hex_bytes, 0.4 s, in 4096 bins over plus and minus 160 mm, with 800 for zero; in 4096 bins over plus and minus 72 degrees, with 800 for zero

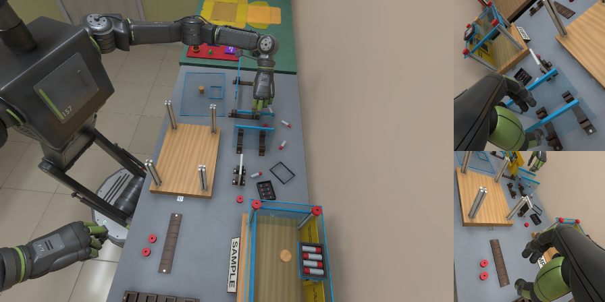R -296 579 123, 6 100 6, 74 -9 67, 32, tips 16 23 124, 24 71 126, 6 70 125, -10 40 66, -21 39 60. L 133 693 670, 1 100 2, 10 -2 99, 34, tips 15 -22 124, 23 -71 125, 6 -72 125, -10 -41 66, -22 -39 60. Base. Camera 892, 2 83 55, 100 -3 0

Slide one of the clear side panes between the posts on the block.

804803800800800800AA38008008008008008008008008008008008008008008007FC808850800800800B1F7FE7C97FF8008367FF8008367FF800800800800800800800800800
